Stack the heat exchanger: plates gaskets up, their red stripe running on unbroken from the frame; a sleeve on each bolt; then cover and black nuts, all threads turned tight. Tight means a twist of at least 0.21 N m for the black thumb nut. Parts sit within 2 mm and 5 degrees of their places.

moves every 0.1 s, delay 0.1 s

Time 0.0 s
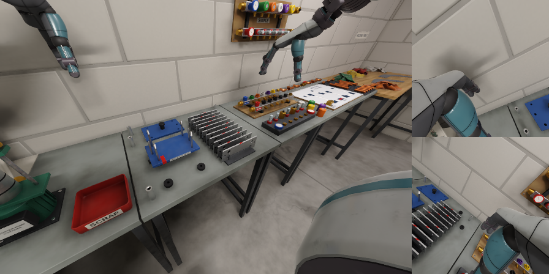C538 R569535395500600500435500576119t521486652i530630654m506630655e631459275 L398523356500600499566500424119t522514652i530370654m506370654e371510238 E459537

hold
Rt500503501i500497501m500496500 Lt500497501i500503501m500504500
R500501500t500507501i500493501m500493500 L500501500t500493501i500507501m500507500
Rt500510501i500490501m500490500 Lt500490501i500510501m500510500
Rt500511500i500490500m500490500 Lt500490500i500510500m500511500
Rt500510500i500491500m500489500 Lt500490500i500509500m500511500
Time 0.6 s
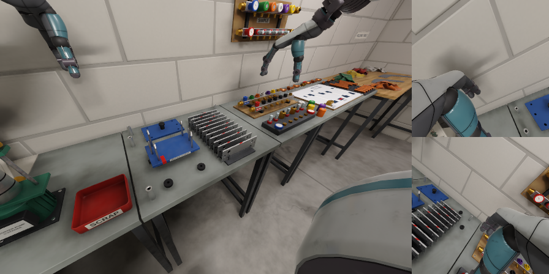C538 R569535395500600500435500576108t521494653i530622655m506623654e631459275 L398523356500600499566500424108t522506653i530378655m506377654e371510238 E459537

Rt500510500i500490500m500489500 Lt500499500i500499500m500501500
Rt500510500i500490500m500489500 Lt500491501i500505500m500503500
Rt500511500i500490500m500489500 Lt500496500i500502500m500503500 B499499500
Rt500511500i500490500m500489500 Lm500505500 B498495498
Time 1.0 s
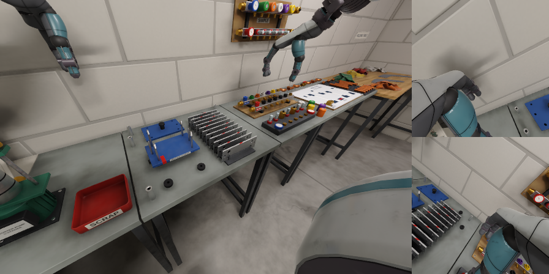C538 R569535395500600500435500576079t522508653i530607655m506607654e631459275 L398523356500600499566500424090t522496654i530386655m506385654e371510238 E459537

Rt500510500i500489500m500489500 Lt500502500m500501500 B495490496
Rt500510500i500489500m500490500 Lt500490500i500507500m500504500 B493485494
Rt500509500i500489500m500490500 Lt499500500i500499500m500501500 B490480492
Rt500509500i500489500m500489500 Lt500501500i500501500m500501500 B488476490
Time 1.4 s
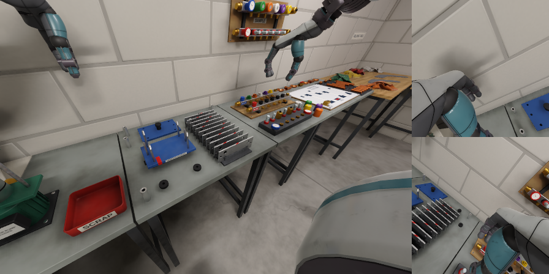C538 R569535395500600501435500576052t521521653i530593655m506593655e633459275 L398523356500600499566499424080t522491654i530390655m506390654e372510239 E459537

Rt500509500i500494500m500489500 B486472488
Rt500510500i500494500m500495500 B485469487
Rt500503500i500496500m500497500 B484467486
Rt500504500 B482465486
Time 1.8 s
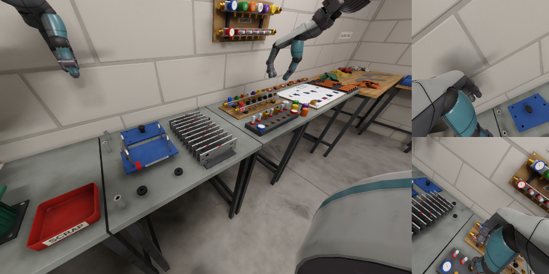C538 R569535395500600501435500576031t522532653i530584655m506583655e633459275 L398523356500600499566499424084t522494654i530389655m506390654e373510240 E459537

Rt500502499i500497499m500498499 B482464485
Rt500507498i500495498m500497499 B482464485
Rt500499500i500499500m499500500 B482464485
Rt500502500i500499500m500499500 B483465486
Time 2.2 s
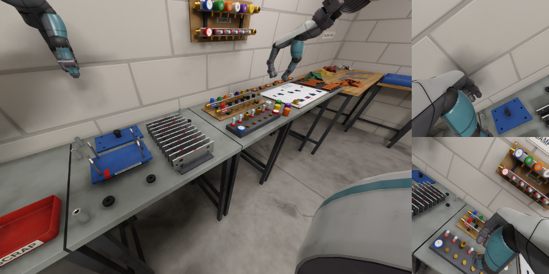C538 R569535395500600501435499576024t522536652i530580654m506581654e631459275 L398523356500600499566500424084t522494654i530389655m506390654e370510238 E459537

Rt500505500i500497500m500499500 B484467487
Rt500499500i500502500m500501500 B485470488
Rt500497501 B487474489
B489478490
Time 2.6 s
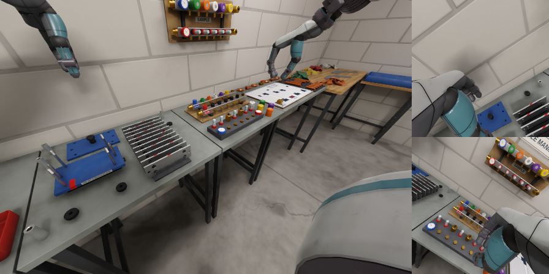C538 R569535395500600500435499576022t522537653i530579654m506581654e632459275 L398523356499600499566500424084t522494654i530389655m506390654e372510239 E459537

B491482492
B493487495
B496492497
hold
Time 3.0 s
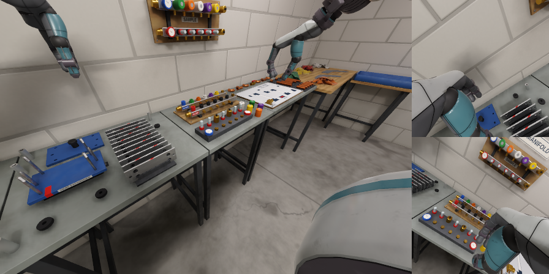C538 R569536395500600500435499576027t521534654i530581654m505581654e631460275 L398523356499600499566500424084t522494654i530389655m506390654e370510238 E459537

hold
hold
hold
hold
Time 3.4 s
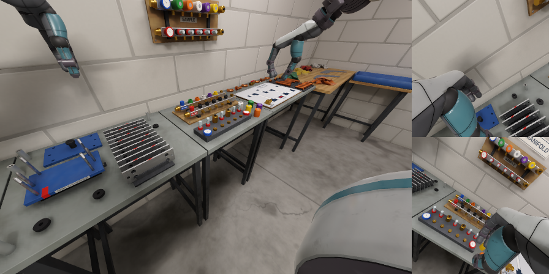C538 R569535395500600500435500576027t521534654i530581654m505581654e631459275 L398523356500600499566499424084t522494654i530389655m506390654e371510238 E459537

hold
hold
hold
hold
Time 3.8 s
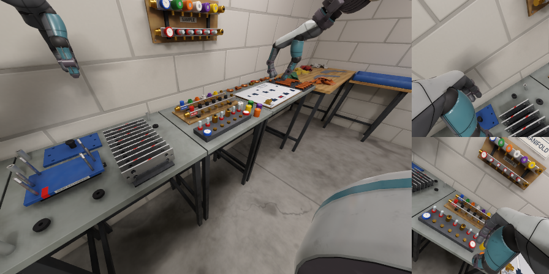C538 R569535395500600500435500576027t521534654i530581654m505581654e631459275 L398523356500600499566500424084t522494654i530389655m506390654e370510238 E459537

E508500
E532500
E564500
E595500
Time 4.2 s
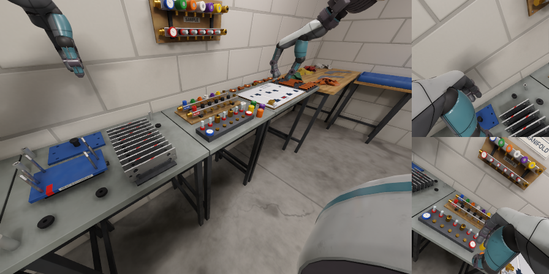C538 R580535389500600500440500580027t521534654i530581654m505581654e634459265 L407523363500600499560500420084t522494654i530389655m506390654e372510247 E463537

E613500
E613500
E594500
E561500
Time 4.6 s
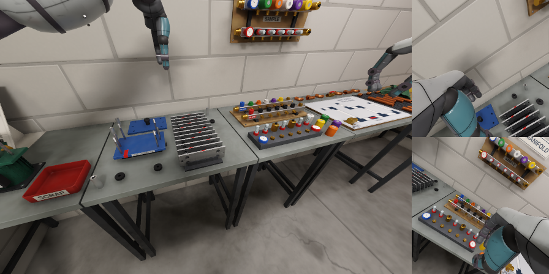C538 R638535343500600500477500597027t521534654i530581654m505581654e638459208 L468523386499600499524500403084t522494654i530389655m506390654e390510294 E486537

hold
hold
hold
hold
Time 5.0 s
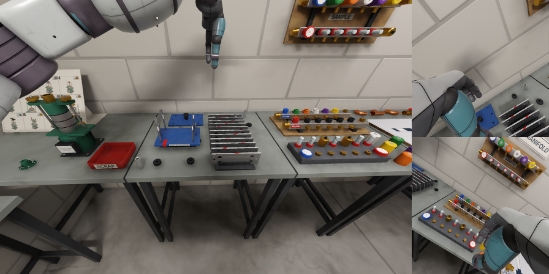C538 R659535311500600500497500600027t521534654i530581654m505581654e631459178 L502523388499600500503500400084t522494654i530389655m506390654e407510314 E498537

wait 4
R499501502501500501500
R497502504502499502500
R496503505504499503500
R495503507505499504500e507508497
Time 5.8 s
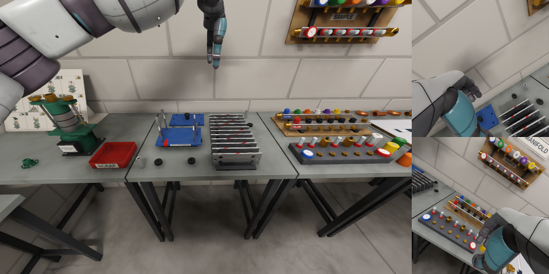C538 R659536311499600502497498600027t521534654i530581654m505581654e632461178 L502523388499600500503500400084t522494654i530389655m506390654e407510314 E499537

R494503509506499505500e508510498
R492504511508499506500e511514497
R491504513509499507500e514518496
R490503515510499508500e516520497
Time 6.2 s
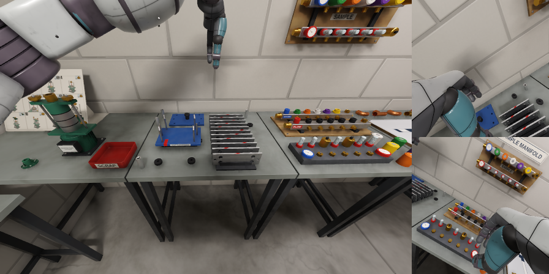C538 R656537315492599511496489599027t521534654i530581654m505581654e636465176 L502523388499600500503500400084t522494654i530389655m506390654e407510314 E499537

R489503517511499509500e517523497
R488502519512500509500e518526498
R486501520512500510500e519529498
R485500522513500511500e520531500
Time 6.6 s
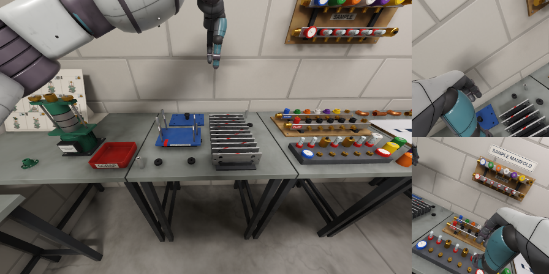C538 R649538324478593529498470595027t521534654i530581654m505581654e645478175 L502523388499600500503500400084t522494654i530389655m506390654e407510314 E499537

R485500523513501511500e521533502
R485499524513502512500e521536503
R484497525513503513500e520537506
R484498526513503513500e520539509
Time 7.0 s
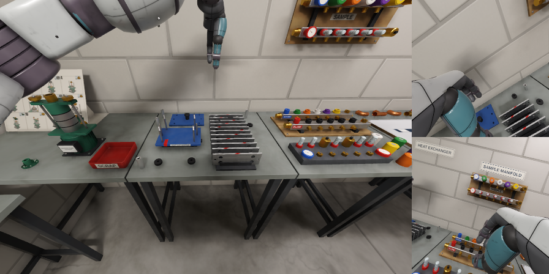C538 R643537334465583544505455589027t521534654i530581654m505581654e652489176 L502523388499600500503500400084t522494654i530389655m506390654e407510314 E499537

R483497527512504513500e520541512
R482497528510504513500e519541515
R480497528509505513500e517541518
R479498529508506513500e515540522
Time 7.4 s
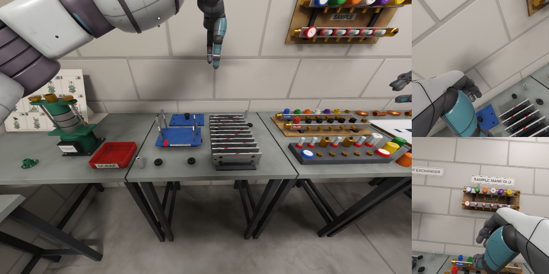C538 R634534348452564560521442579027t521534654i530581654m505582654e662509184 L502523388499600500503500400084t522494654i530389655m506390654e407510314 E499537

R478497529507507512500
R477498529504507510500
R474498528502506509500e510538531
R470501527500506508500e508536534
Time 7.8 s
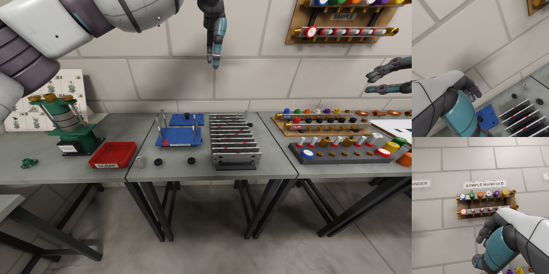C538 R625533359448551569537441572027t521534654i530581654m505582654e666521192 L502523388499600500503500400084t522494654i530389655m506390654e407510314 E499537

R464503526497505507500e506533537
R460505524494503505500e503529542
R456508522492501503500e501524543
R456511520491500500500
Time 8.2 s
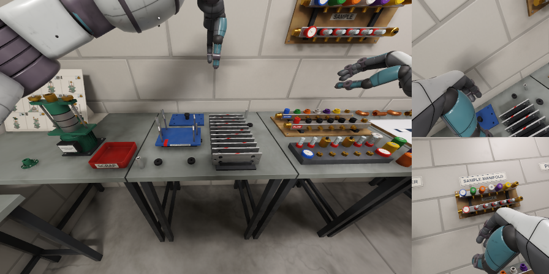C538 R608535372447550569548450572027t521534654i530581654m505582654e668538213 L502523388499600500503500400084t522494654i530389655m506390654e407510314 E499537

R457514519491500497500
R459516519491499494500e494513547
R461516519491499492500e492507546
R462515518491498491500
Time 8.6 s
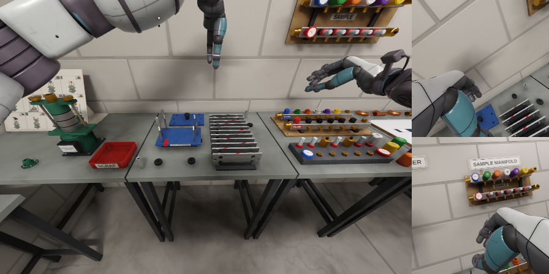C538 R592541379449560562546458578027t522534654i530581654m505581654e667543228 L502523388499600500503500400084t522494654i530389655m506390654e407510314 E499537

R461515515491497490500
R461513512491497490500
R461511508492496490500e484500542
R461511506492496489500e485495538
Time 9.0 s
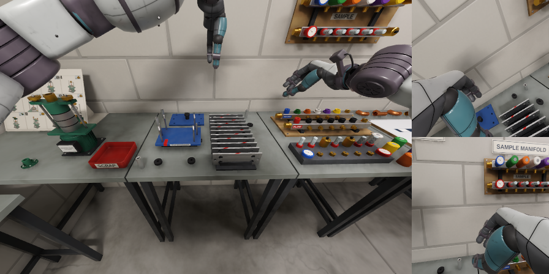C538 R575547385456574551537463585027t522534654i530581654m505581654e661545248 L502523388499600500503500400084t522494654i530389655m506390654e407510314 E499537

R463509503492496488500e482493539
R464507501492495488500e482493536
R466506499493494488500e482493533
R468505498494495489500e481491531
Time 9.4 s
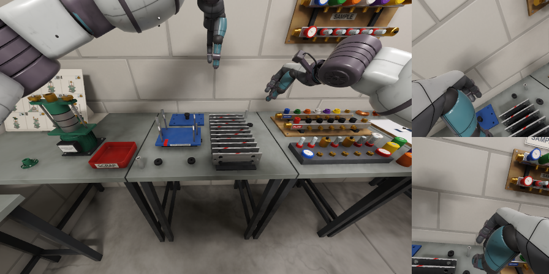C538 R558553386469587537523469592027t522534654i530581654m505581654e652542268 L502523388499600500503500400084t522494654i530389655m506390654e407510314 E499537

R471505496494495489500
R473502495494495489500
R476503495494496490500
R478501495495496491500
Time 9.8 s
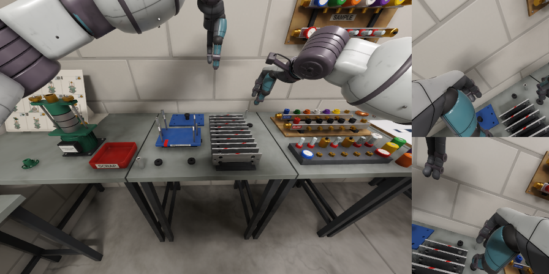C538 R546555384481594527512474596027t522534654i530581654m505581654e644539280 L502524389499600499503500400084t522494654i530389655m506390654e407510315 E499537

R481501494496496491500
R483500494496496492500e486488516
R485500495497496493500
R488500495497497494500
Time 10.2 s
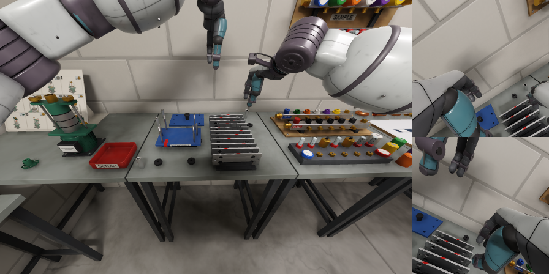C538 R539556382491597521504479598027t522534654i530581654m505581654e639536285 L502524389499600499503500400084t522494654i530389655m506390654e407510314 E499537

R491500496498498495500
R493500497498498496500
R495500497498499497500
R497499498499499498500
